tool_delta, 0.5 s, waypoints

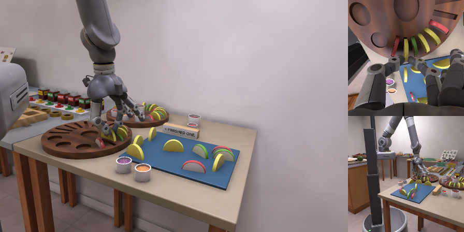R -186 256 659, 6 99 8, 58 -10 81, 5, tips 0 -15 176, 30 114 166, 0 13 178, -30 114 166. Base. Camera 333, 2 29 96, 100 -7 0

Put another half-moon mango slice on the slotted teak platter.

R500499507500501500495t500503499i500500500m500496499r500500500 B500500500
